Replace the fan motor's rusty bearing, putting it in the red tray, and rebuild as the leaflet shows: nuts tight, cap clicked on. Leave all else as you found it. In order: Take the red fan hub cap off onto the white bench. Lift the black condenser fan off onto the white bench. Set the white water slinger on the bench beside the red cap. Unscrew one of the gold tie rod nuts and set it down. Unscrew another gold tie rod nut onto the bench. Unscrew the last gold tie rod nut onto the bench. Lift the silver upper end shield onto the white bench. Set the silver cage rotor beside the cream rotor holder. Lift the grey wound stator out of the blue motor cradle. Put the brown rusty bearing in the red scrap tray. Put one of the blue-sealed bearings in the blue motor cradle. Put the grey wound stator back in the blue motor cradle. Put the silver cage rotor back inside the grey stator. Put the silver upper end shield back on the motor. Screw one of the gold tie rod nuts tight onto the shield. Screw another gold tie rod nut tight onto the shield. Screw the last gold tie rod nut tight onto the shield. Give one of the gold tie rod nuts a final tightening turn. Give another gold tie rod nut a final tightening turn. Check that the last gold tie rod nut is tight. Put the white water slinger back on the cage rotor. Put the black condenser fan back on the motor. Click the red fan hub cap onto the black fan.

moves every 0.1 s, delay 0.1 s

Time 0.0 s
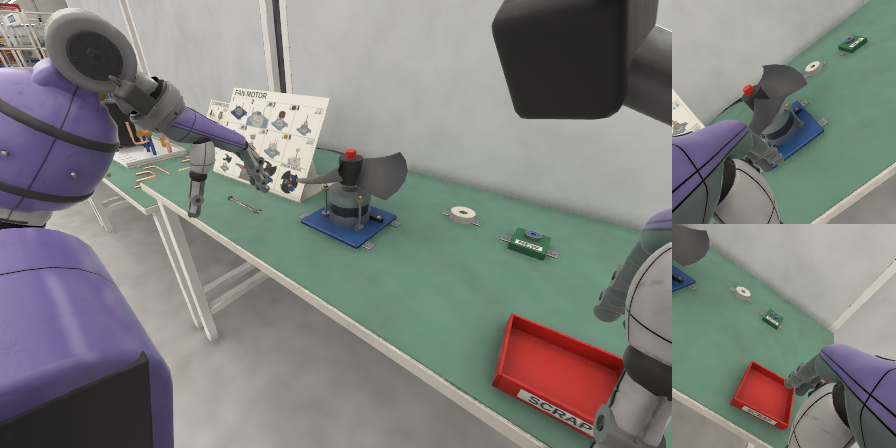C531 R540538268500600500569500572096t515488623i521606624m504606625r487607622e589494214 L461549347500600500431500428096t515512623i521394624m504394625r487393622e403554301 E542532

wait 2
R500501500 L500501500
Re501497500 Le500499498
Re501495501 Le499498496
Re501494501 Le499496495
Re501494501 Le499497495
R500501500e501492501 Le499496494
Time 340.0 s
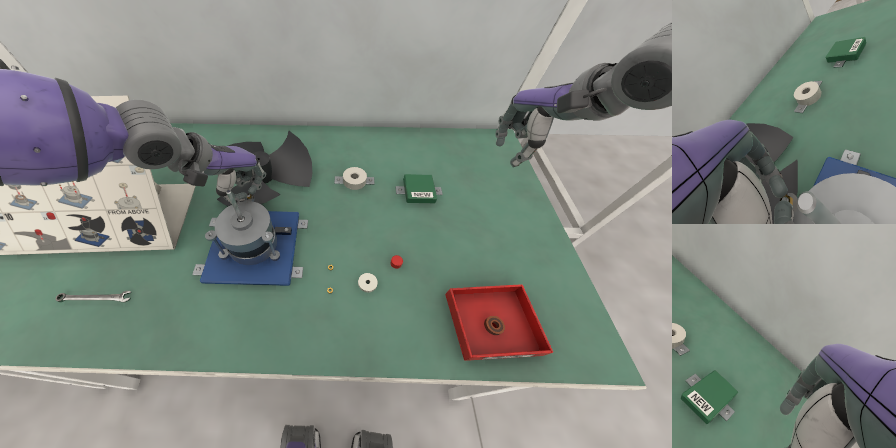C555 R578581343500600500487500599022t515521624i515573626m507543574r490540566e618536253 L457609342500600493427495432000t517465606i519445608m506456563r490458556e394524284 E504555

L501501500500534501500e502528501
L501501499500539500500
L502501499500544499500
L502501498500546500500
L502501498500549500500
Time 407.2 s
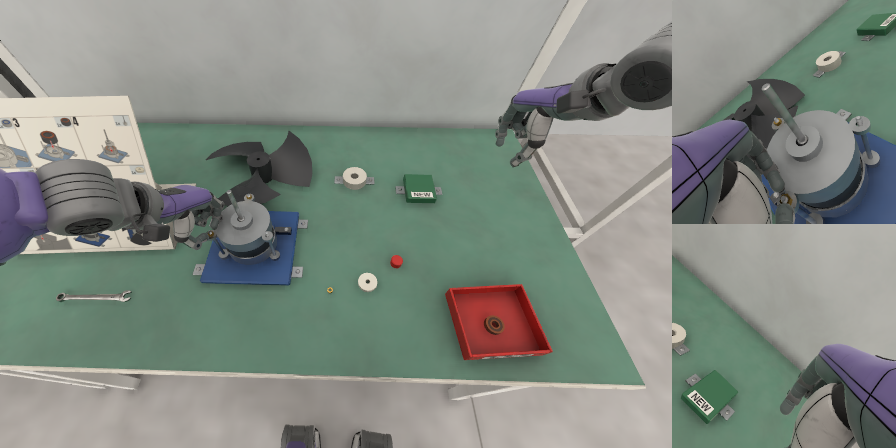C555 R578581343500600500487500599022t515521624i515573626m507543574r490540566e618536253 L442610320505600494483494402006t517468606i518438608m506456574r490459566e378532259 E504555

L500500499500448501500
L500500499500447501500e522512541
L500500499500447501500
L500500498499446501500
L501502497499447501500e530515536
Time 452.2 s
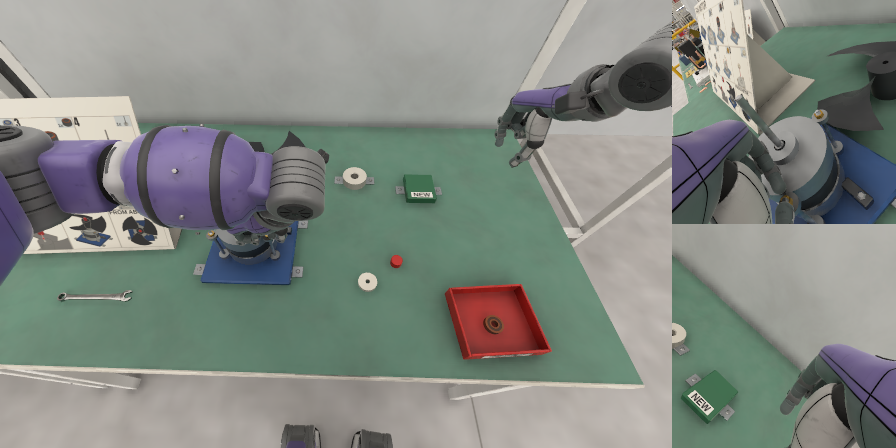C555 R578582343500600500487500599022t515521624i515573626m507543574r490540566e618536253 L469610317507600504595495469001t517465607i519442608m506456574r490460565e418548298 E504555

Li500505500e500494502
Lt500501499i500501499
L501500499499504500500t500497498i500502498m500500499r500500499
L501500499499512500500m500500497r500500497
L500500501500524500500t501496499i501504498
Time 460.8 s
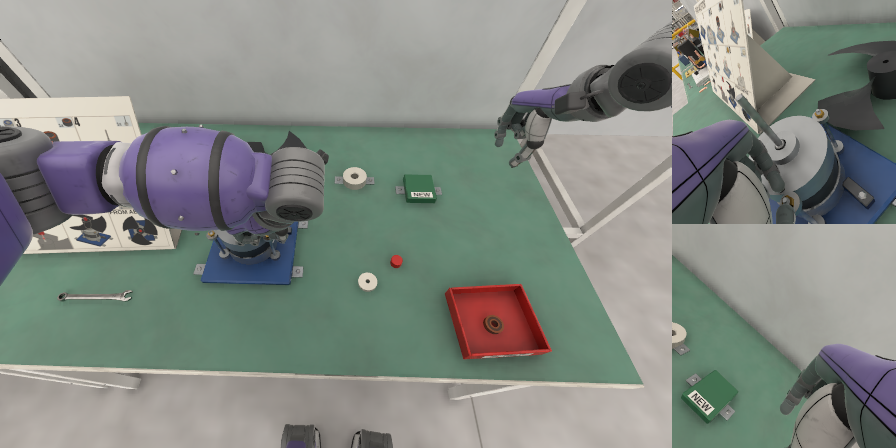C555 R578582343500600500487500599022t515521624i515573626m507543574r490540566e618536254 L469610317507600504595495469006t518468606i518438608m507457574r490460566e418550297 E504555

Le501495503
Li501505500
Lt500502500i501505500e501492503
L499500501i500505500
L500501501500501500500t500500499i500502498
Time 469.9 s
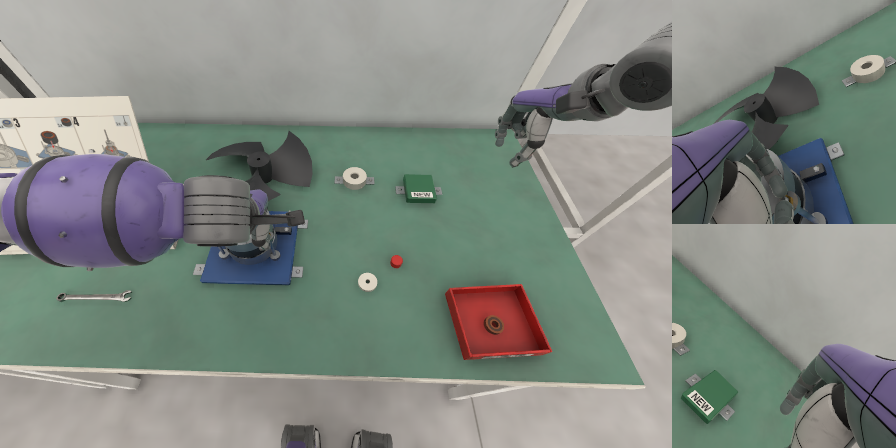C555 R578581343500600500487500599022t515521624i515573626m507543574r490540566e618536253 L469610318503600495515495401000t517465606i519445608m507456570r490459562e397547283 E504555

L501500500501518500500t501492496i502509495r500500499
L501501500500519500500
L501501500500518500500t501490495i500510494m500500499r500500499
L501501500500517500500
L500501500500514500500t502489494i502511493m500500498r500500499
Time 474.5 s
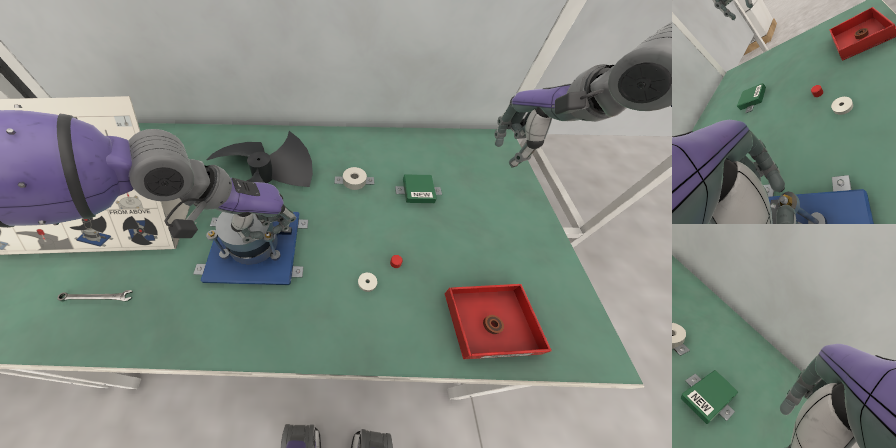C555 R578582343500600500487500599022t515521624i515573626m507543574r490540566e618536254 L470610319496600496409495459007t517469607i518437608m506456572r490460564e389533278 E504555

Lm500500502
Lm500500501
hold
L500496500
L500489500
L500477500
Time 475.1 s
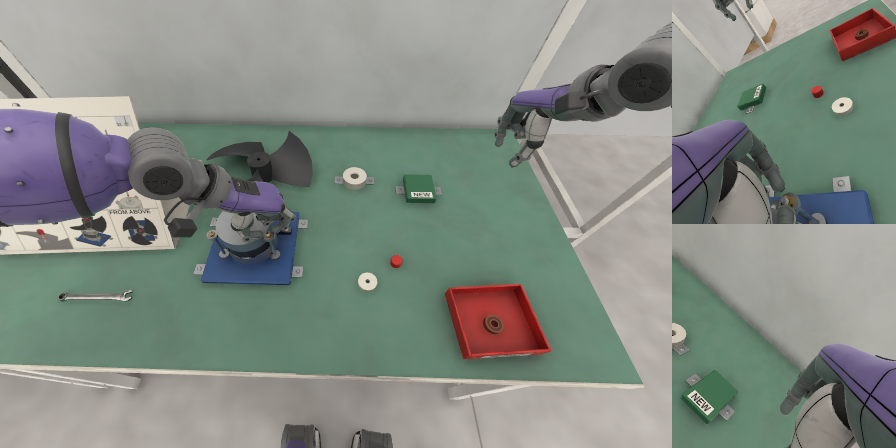C555 R578582343500600500487500599022t515521624i515573626m507543574r490540566e618536254 L470608319496600496409495459007t517469607i518438608m506457574r490460566e389532278 E504555

L500466500
L499457502500499500500
L497450505500497500500
L492454514499491500500
L485468525499484500500
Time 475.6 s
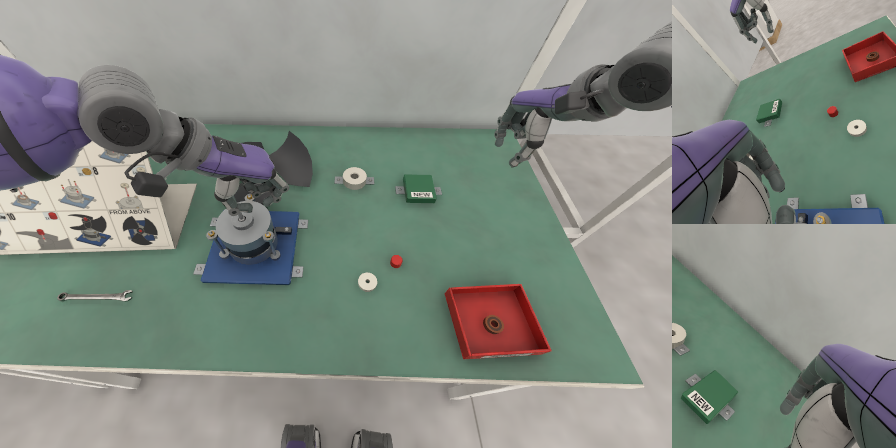C555 R578582343500600500487500599022t515521624i515573626m507543574r490540566e618536254 L468586322497600496411495454007t517469607i518438608m506457574r490460566e386525274 E504555

L480482535500478500500e500490500
L477495539500475500500
L478508537500476500500
L480522534500478501500
L485532526500483501500
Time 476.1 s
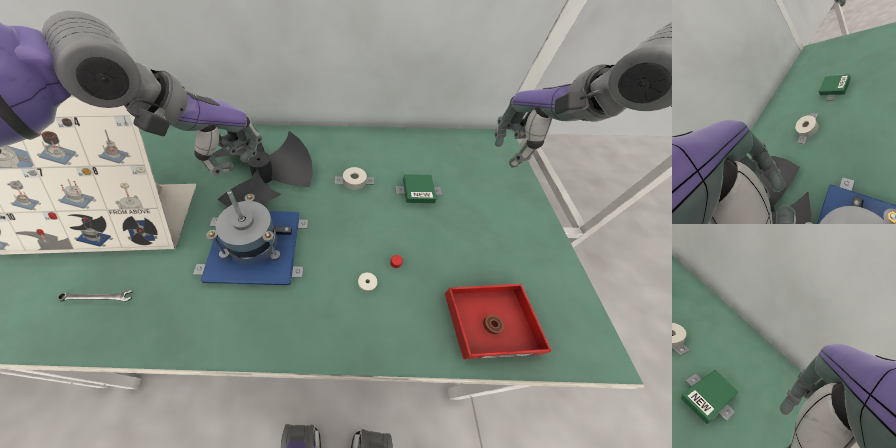C555 R578582343500600500487500599022t515521624i515573626m507543574r490540566e618536254 L458585340499600494437495423007t517469607i518438608m506457574r490460566e387524276 E504555

L490538517500489500500
L495535508501495500500
L498526502
L500515500
hold
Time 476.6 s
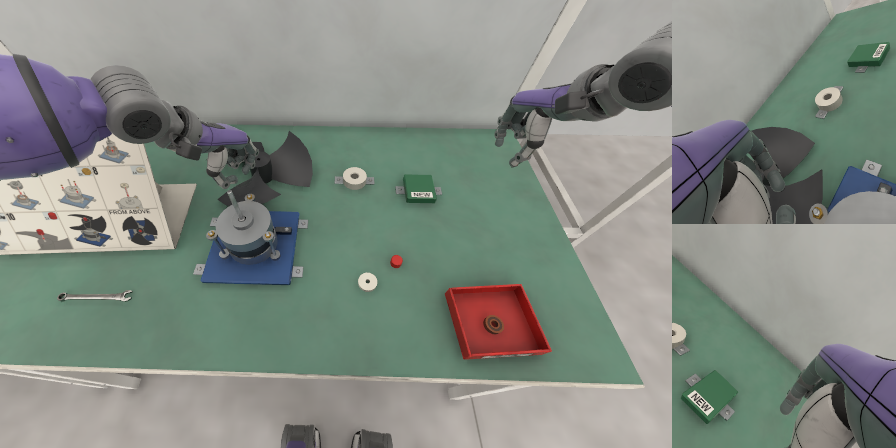C555 R578582343500600500487500599022t515521624i515573626m507543574r490540566e618536254 L455600345499600495445495416007t517469607i518438608m506457574r490460566e389529279 E504555

hold
hold
hold
L501503499500495500500
L501506498500490500500
L502509496500486500500e502502503
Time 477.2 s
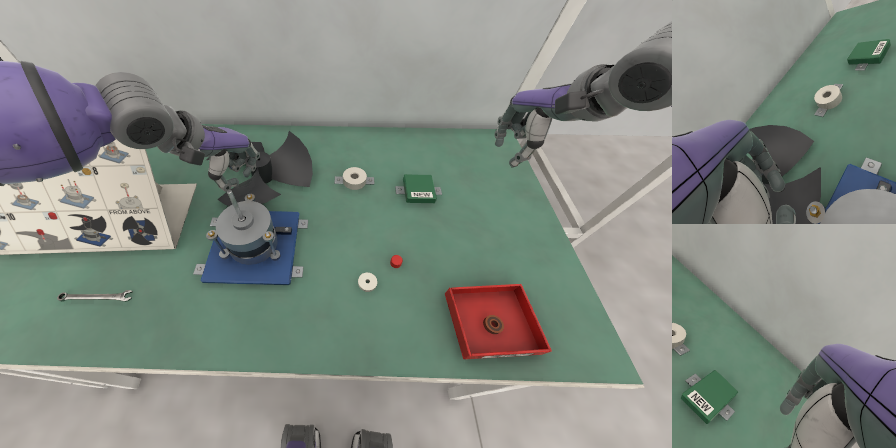C555 R578582343500600500487500599022t515521624i515573626m507543574r490540566e618536253 L455602344499600495451495413007t517469607i518438608m506457574r490460566e390530279 E504555

L502510496500484500500
L503511496500484500500
L503510496500484500500
L502510497500486500500
L502509498500490500500
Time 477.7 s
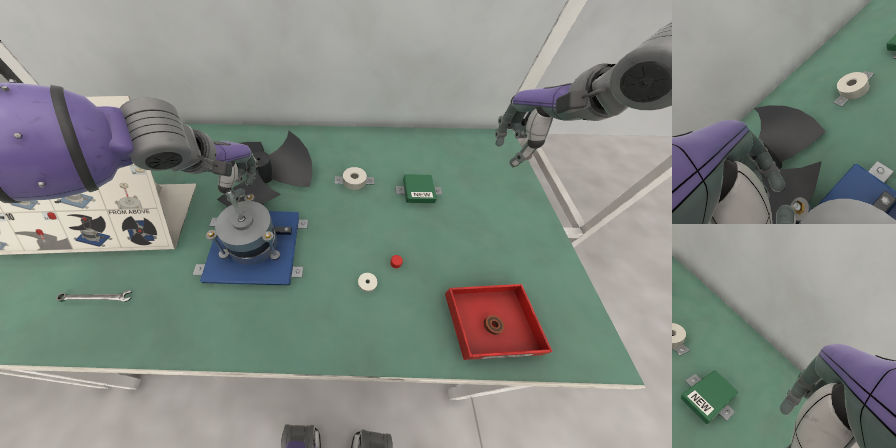C555 R578581343500600500487500599022t515521624i515573626m507543574r490540566e618536253 L457606342501600494475495403007t517469607i518438608m506457574r490460566e391533280 E504555

L501509499
L500508500
hold
L500502500
hold
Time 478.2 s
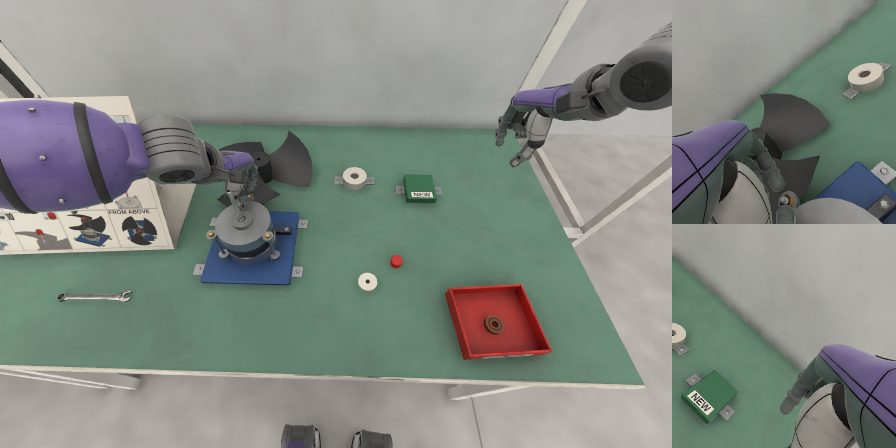C555 R578581343500600500487500599022t515521624i515573626m507543574r490540566e618536253 L457610342501600494481495402007t517469607i518438608m506457574r490460566e392535281 E504555

hold
Lt500495500i500506500
hold
Li501506499
Lt500502500i500502499
Lt501497497i502507496m500500499r500500499
L500500499500501500500t502489493i503513491m500500497r500500497
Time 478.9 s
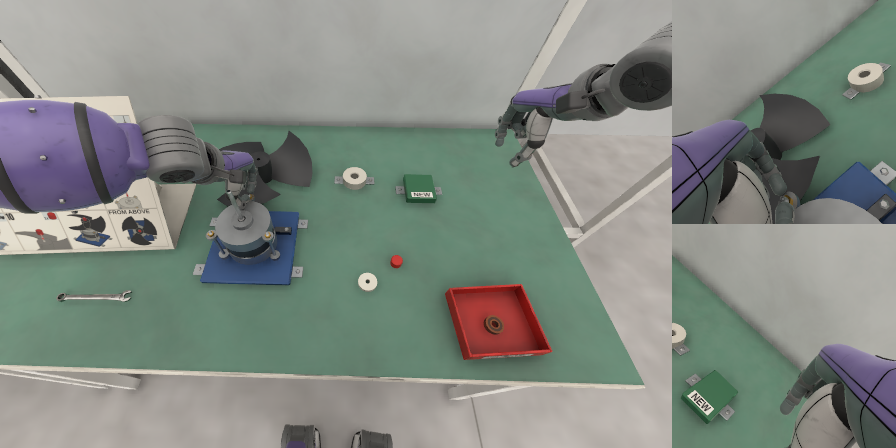C555 R578581343500600500487500599022t515521624i515573626m507543574r490540566e618536253 L457610342501600494481495402002t518466606i518442609m506457574r490460565e392535281 E504555

Lt502482489i504519486m500500497
Lt502481489i504521485m500500497r500500497
Lt501480488i503522484m500500497r500500497
L501500499500501500500m500500497r500500497
Li505522484m500500497r500500497
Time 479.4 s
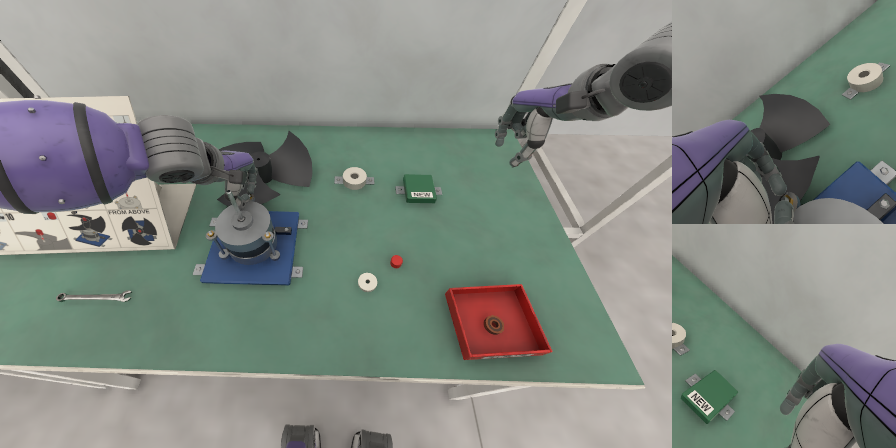C555 R578581343500600500487500599022t515521624i515573626m507543574r490540566e618536253 L457610342501600495480495402001t518465606i518442609m506457569r490460560e392535281 E504555

L501500499500502500500m500500497r500499497
L501500499500508500500m500500497
L501500499500514500500t503480487m500500497r500499498
L501501499500518500500m500499498r500499499
L502501499500519500500m500499498r500499499
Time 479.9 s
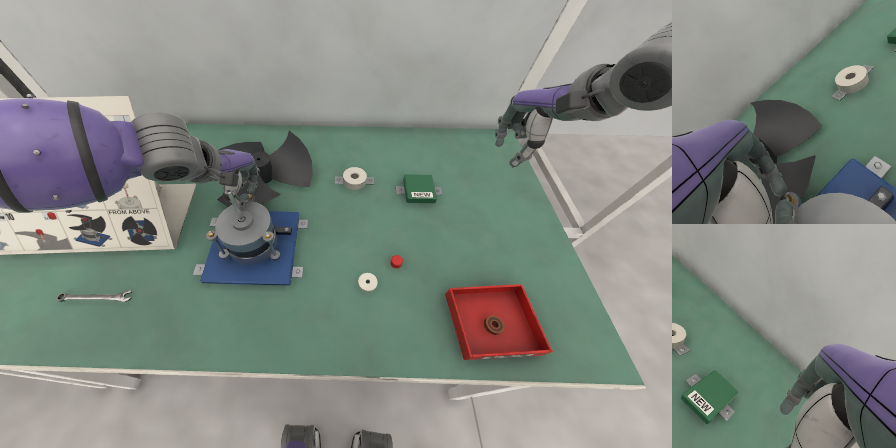C555 R578581343500600500487500599022t515521624i515573626m507543574r490540566e618536253 L457610342500600495465495407001t519465606i518442609m506456564r490458557e391534280 E504555

L502501499500519500500m500499499r500499499
L503501498499519500500m500499499e501492502
L503500498500516500500t500480487
L503500498500514500500
L503501497500513500500t499481487i505522483
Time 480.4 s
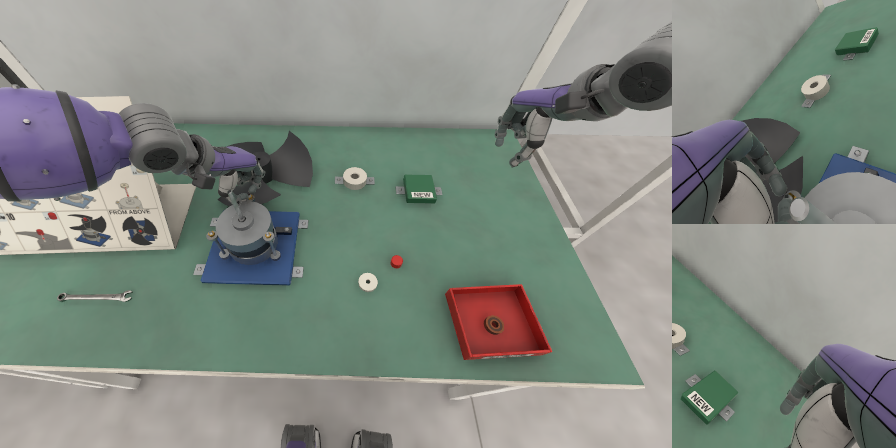C555 R578582343500600500487500599022t515521624i515573626m507543574r490540566e618536253 L457610343498600495438495422001t521465606i518442610m506455562r490457556e391531280 E504555

L504501497499512500500
L504501497499512500500
L504500496500512500500
L504500496500513500500
L504500495499513500500
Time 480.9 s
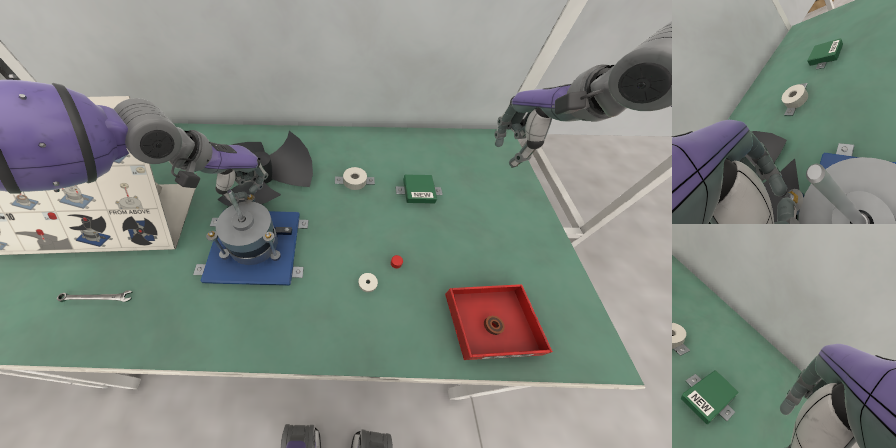C555 R578582343500600500487500599022t515521624i515573626m507543574r490540566e618536253 L457610343497600496423495436001t520464606i518442609m506455562r490457556e392531281 E504555

L505500495499513500500t499482488
L505500495499512500500
L505500495500512500500t501480487i504519486
L504500495500512500500
L504500495499513500500
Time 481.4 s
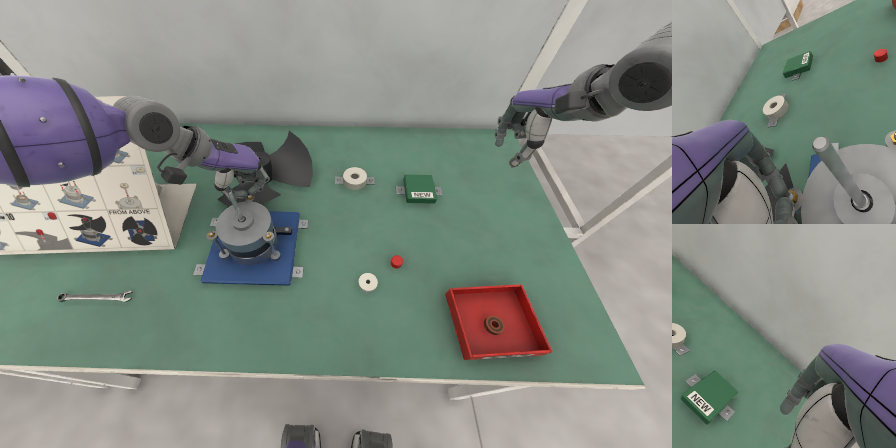C555 R578582343500600500487500599022t515521624i515573626m507543574r490540566e618536253 L457610343496600497413495451000t519463606i519445608m506455562r490457556e393532282 E504555

L504501495499513500500i505520485
L504501495499513500500e504501505
L504501494500512500500
L504501494500512500500
L504501494499512500500
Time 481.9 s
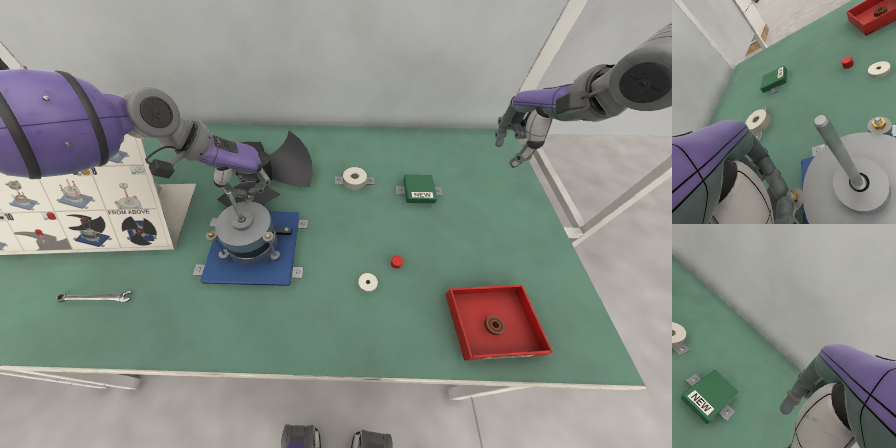C555 R578581343500600500487500599022t515521624i515573626m507543574r490540566e618536253 L457609343496600498404496472000t520463607i519445608m506455562r490457556e395534284 E504555

L504501494499513500500
L504501493499513501500
L503501493499512501500
L503501493499512500500
L503501492499511500500t501479485i505520485
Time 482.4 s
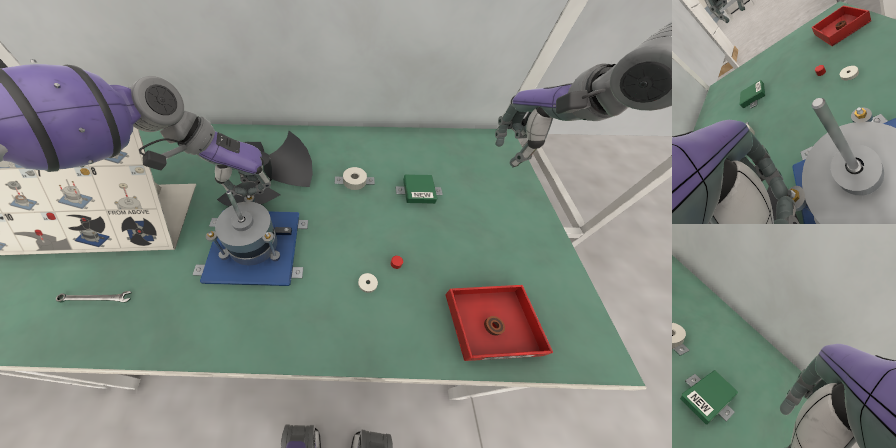C555 R578581343500600500487500599022t515521624i515573626m507543574r490540566e618536253 L457609344495600498401495490000t519459605i520450606m506455562r490457556e398536286 E504555

L503502492499508500500t502482488i504517488
L503502492499505500500
Lt502481487i504518487
hold
Lt502480486
Li504518486
hold
L500499499500500500500
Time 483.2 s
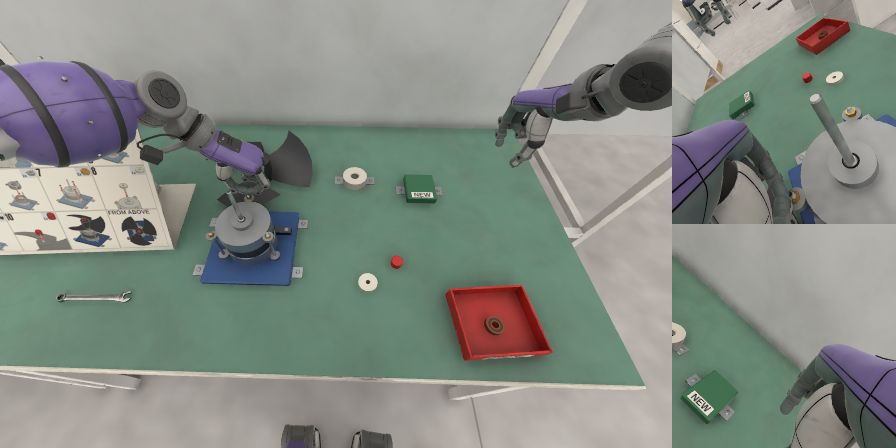C555 R578582343500600500487500599022t515521624i515573626m507543574r490540566e618536253 L458609344496600498400496497000t519459606i520450607m506455562r490457556e399536288 E504555

hold
hold
hold
hold
L500500500
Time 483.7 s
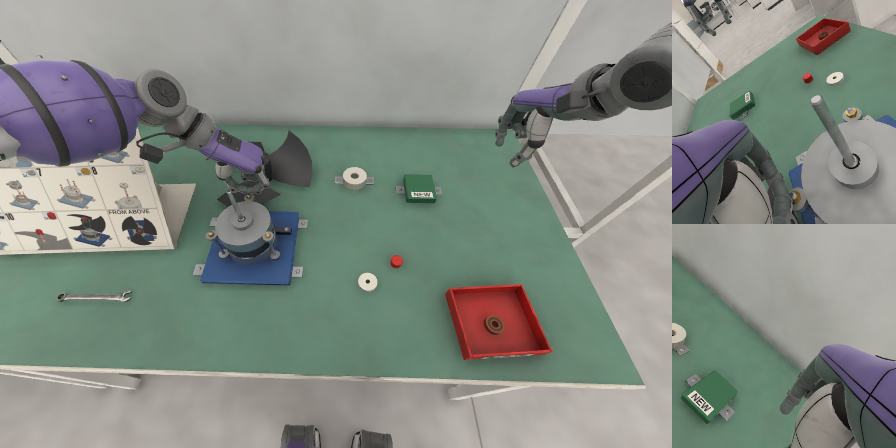C555 R578581343500600500487500599022t515521624i515573626m507543574r490540566e618536253 L458609344496600498400496497000t519459606i520450607m506455562r490457556e399536288 E504555

Li504517485
Lt502482485
Li504516485
Lt502483486i504515486
Lt501488490i503509491m500500502r500500502
Lt500501497i501497498m500501504r500501505
Lt499511502i499486502m500503508r500504507
Lt498513502i498485503m500501509r500502507
Lt499509502i499490503r500501505
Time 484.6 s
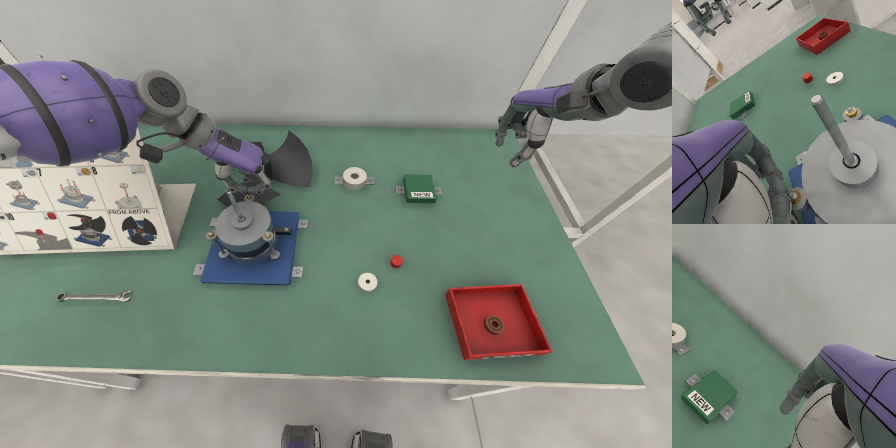C555 R578581343500600500487500599022t515521624i515573626m507543574r490540566e618536253 L458609344496600498400496497001t518465605i519441607m506457569r490460562e399536288 E504555

Lt499502500i499498501m500499504
Lt500499500i500501500
Lt500498500
Li500501500
Li500501500
Lt500502500i500500499
L501502496t500499499i500503498m500500499
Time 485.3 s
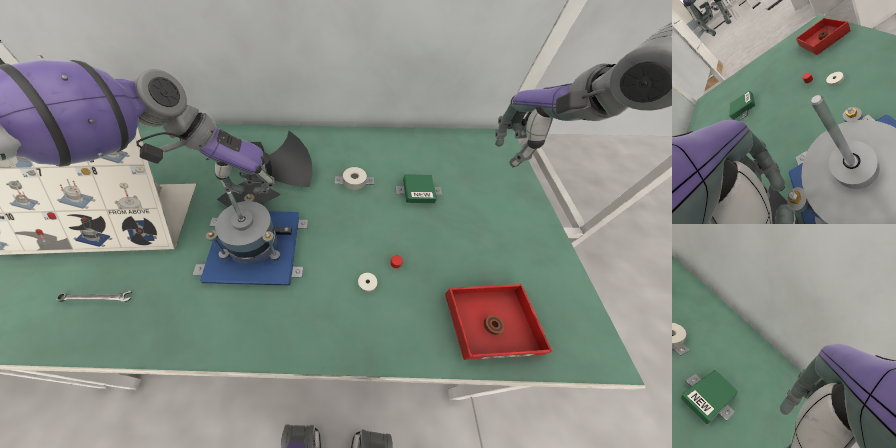C555 R578581343500600500487500599022t515521624i515573626m507543574r490540566e618536253 L458609344496600498400496497008t517469606i518437608m506456574r490460566e399536288 E504555

L502504493t500501500i500501500m499500500
L501503494500500501500t500497499i500503499m500500499r500499499
L500501498500498501500t501494498i501506498m500500497r500500497
L499500500500484500500t501493497i501507497r500500497
L498501501500467500500t500502501i499497501m500500502r500500502e486488488
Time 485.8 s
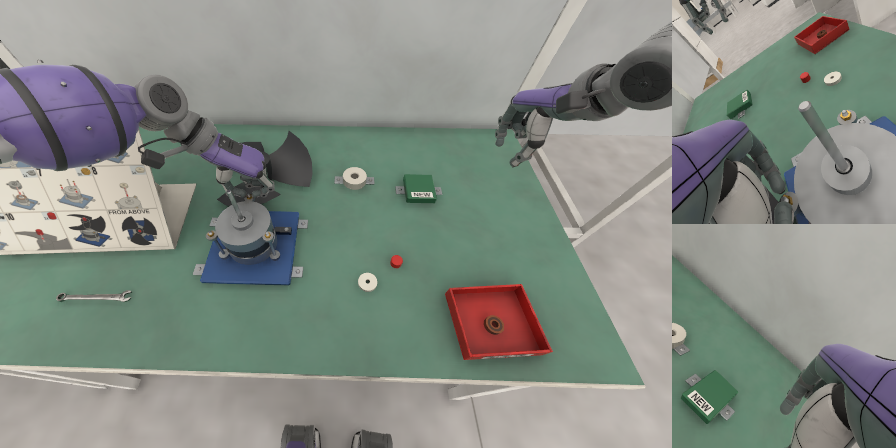C555 R578581343500600500487500599022t515521624i515573626m507543574r490540566e618536253 L458610342495600498401495488000t518464604i519443605m506457571r490460563e397536286 E504555

L498500500500460500500t500504503m500500502
L499500499500461500500t499505503i499495502m500500502
L499500499500465499500m500500501
L500500499500466499500t500501500e493499492
L499500499500466500500
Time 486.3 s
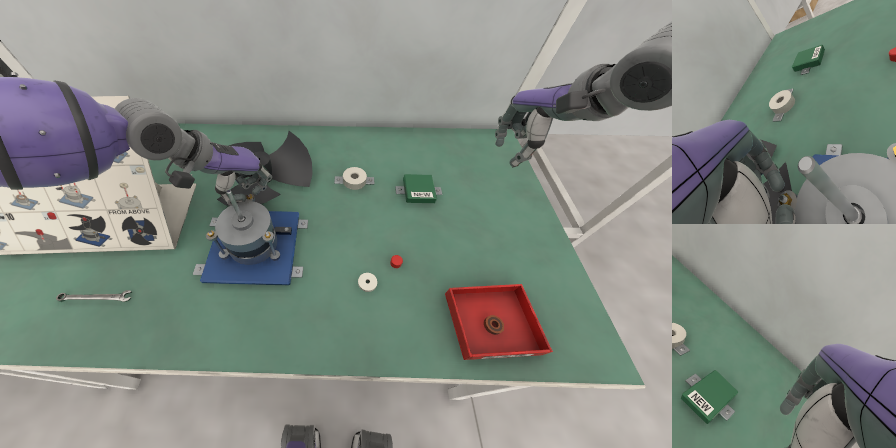C555 R578581343500600500487500599022t515521624i515573626m507543574r490540566e618536253 L457610342498600495433494426007t517469607i518438608m506457574r490460566e391530281 E504555

L499500500500470500500t500499500
L499498502501481499500
L500500501500493500500
hold
L500500500500500500500
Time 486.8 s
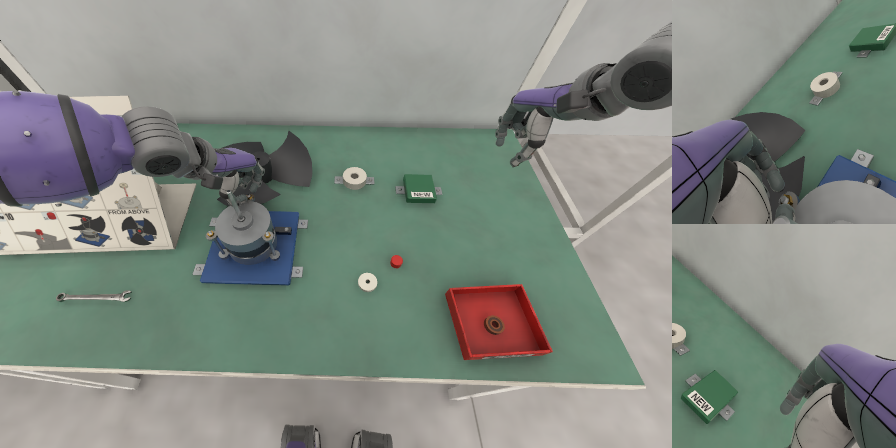C555 R578581343500600500487500599022t515521624i515573626m507543574r490540566e618536253 L457610342499600494452495413006t517468607i518438608m506457574r490460566e391532280 E504555

Lt500497500i500503500
L500500500t500496500i500504500
Li500504500
Lt500498500i500504500
L500500500500501500500t500503500i500504500
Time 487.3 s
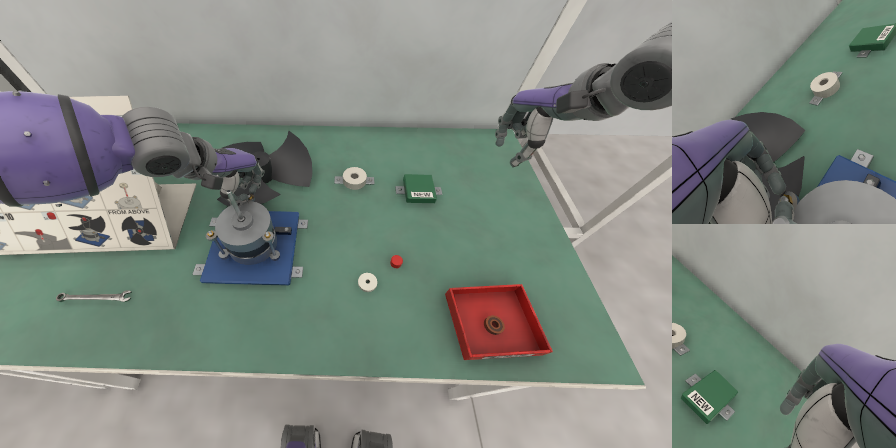C555 R578581343500600500487500599022t515521624i515573626m507543574r490540566e618536253 L457610342499600495452495413001t517465607i518442608m506457574r490460566e391532280 E504555

Li500504500
Li500505500
Lt501496498i501504498m500500499r500500499
Li501503497m500500498r500500498
L500501499500501500500t501495498i501504497m500500498r500500498
Lt500495498m500500498r500500498
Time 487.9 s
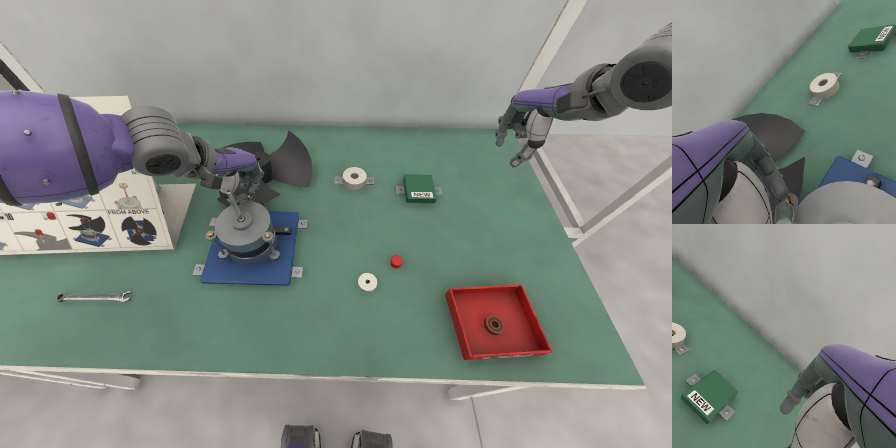C555 R578581343500600500487500599022t515521624i515573626m507543574r490540566e618536253 L457609342499600495451495413000t518466606i519444608m506457573r490460565e391532280 E504555

Li501506497m500500498
L500501500500501500500t500495498m500500498r500500498
L500501500500506500500t500494497i501507496
L500501500500510500500
L500501500500512500500t501493497i502508496m500500499r500499499
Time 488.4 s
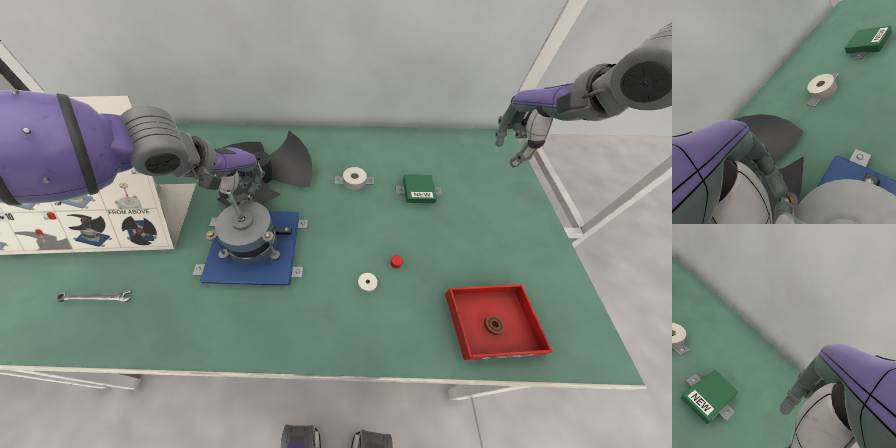C555 R578581343500600500487500599022t515521624i515573626m507543574r490540566e618536253 L457610342499600495444495417000t518465606i519444608m506457570r490460562e391532280 E504555

L500500500500511500500t501492496i502509495
L501500499500511500500
L501501499500511500500t500491495i501510494m500500499r500500499
L501501499500512500500
L500500500500511500500t500489495i502511494m500499498
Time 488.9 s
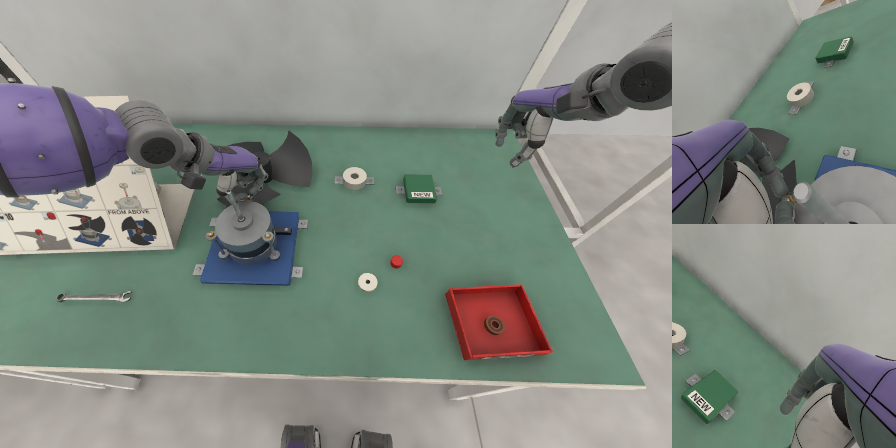C555 R578581343500600500487500599022t515521624i515573626m507543574r490540566e618536253 L457609342498600495430495429000t518465606i519444608m506457569r490459561e391531281 E504555

L500500499500511500500
L500501499500511500500t501488494i503512493r500500499
L501501499500512500500
L501501499500512501500t501487492i503513491m500500499
L501501499500512501500
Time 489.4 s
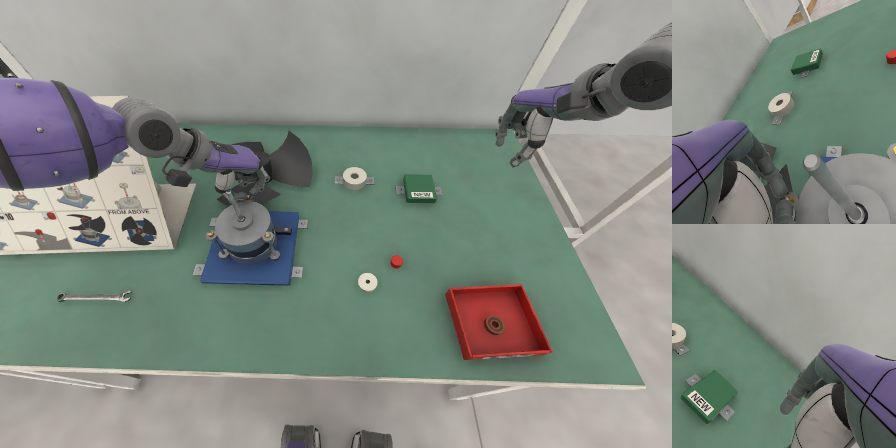C555 R578581343500600500487500599022t515521624i515573626m507543574r490540566e618536253 L457609342497600496416495446000t519465607i518444608m506456567r490459560e392532282 E504555

L501501499500511500500t500486492i503514491r500499499
L500501499500511500500
L500501499500511500500t500485490i503515490m500500499
L500501499500511500500
L501501499500511500500t500484490i503516490m500500499r500500499
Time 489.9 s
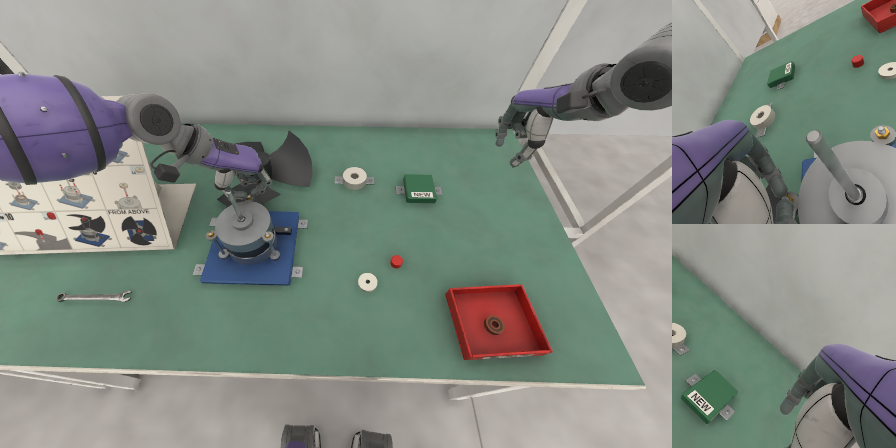C555 R578581343500600500487500599022t515521624i515573626m507543574r490540566e618536253 L458609342496600497408495462000t519464606i519444608m507456566r490458559e394534283 E504555

L501501499500511500500
L501501499500511500500t500483489i503517489m500500499
L500501499499511501500
L500501499499512501500t500482487i504518487r500499499
L500501499500512500500
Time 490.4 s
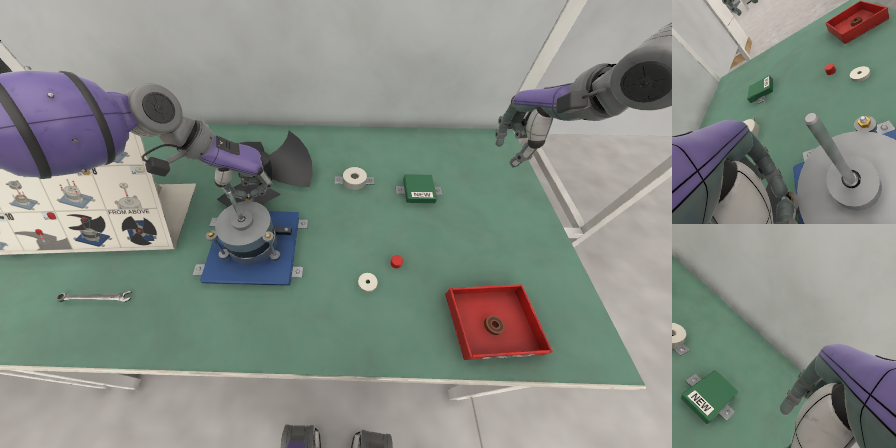C555 R578581343500600500487500599022t515521624i515573626m507543574r490540566e618536253 L458609342495600497402495481000t519465607i519445608m507456565r490458558e397536286 E504555

L500501499500511500500t500480486m500500499e506500505
L500501499500509500500i504519486r500500499
L500501499500508501500
hold
hold
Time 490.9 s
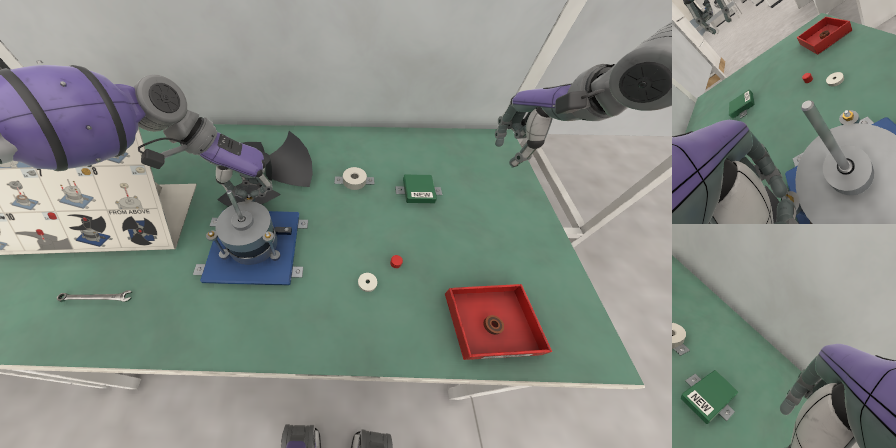C555 R578582343500600500487500599022t515521624i515573626m507543574r490540566e618536253 L458610343495600498400495498000t519465607i519444608m507456564r490457556e399537288 E504555

L500500500500500500500
hold
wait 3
Lt499488493i502512493
Lt500499499i500501499
Lt500501500i499499500
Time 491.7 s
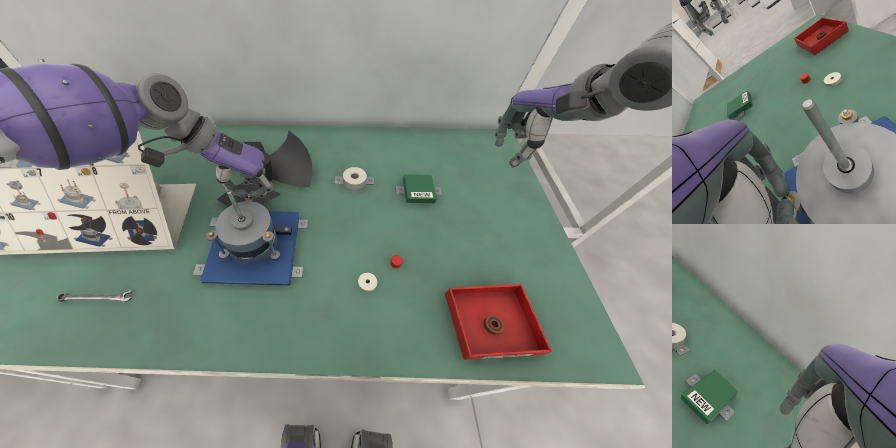C555 R578581343500600500487500599022t515521624i515573626m507543574r490540566e618536253 L458609343495600498400495497000t519465607i520444609m507456564r490457556e399537288 E504555

Lt500502500
Lt500503500i499497500
Lt500503500i499497500
Lt500503500i500494500m500501504r500501503
Lt499501500i500496500m500500506r500501505
